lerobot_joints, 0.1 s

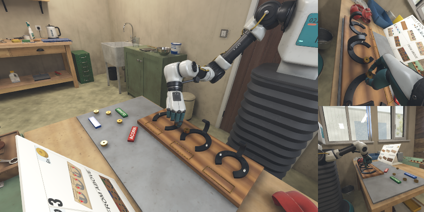R joints 10 29 101 55 -82 -43, 453 -294 56, 0 0 -100, 63 78 0, 10, tips 14 29 125, 16 62 126, 7 45 70, -10 41 61, -22 41 56. Torso joints 442. Base. Camera 910 15 447, -64 -59 -50, -70 71 5
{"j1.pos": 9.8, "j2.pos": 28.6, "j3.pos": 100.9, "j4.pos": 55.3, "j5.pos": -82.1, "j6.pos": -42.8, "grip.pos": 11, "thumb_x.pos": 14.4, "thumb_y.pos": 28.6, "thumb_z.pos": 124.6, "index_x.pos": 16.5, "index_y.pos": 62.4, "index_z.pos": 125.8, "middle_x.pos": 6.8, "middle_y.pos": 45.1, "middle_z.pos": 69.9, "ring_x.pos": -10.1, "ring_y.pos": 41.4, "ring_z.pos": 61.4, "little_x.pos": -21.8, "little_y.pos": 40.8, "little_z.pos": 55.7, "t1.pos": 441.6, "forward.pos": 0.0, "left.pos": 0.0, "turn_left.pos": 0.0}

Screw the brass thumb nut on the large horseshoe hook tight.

{"j1.pos": 9.7, "j2.pos": 28.6, "j3.pos": 100.9, "j4.pos": 55.2, "j5.pos": -82.1, "j6.pos": -42.8, "grip.pos": 12, "thumb_x.pos": 17.4, "thumb_y.pos": 26.6, "thumb_z.pos": 124.6, "index_x.pos": 14.5, "index_y.pos": 65.4, "index_z.pos": 125.8, "middle_x.pos": 6.8, "middle_y.pos": 45.0, "middle_z.pos": 69.0, "ring_x.pos": -10.2, "ring_y.pos": 41.4, "ring_z.pos": 61.0, "little_x.pos": -21.3, "little_y.pos": 40.9, "little_z.pos": 55.3, "t1.pos": 441.6, "forward.pos": 0.0, "left.pos": 0.0, "turn_left.pos": 0.0}
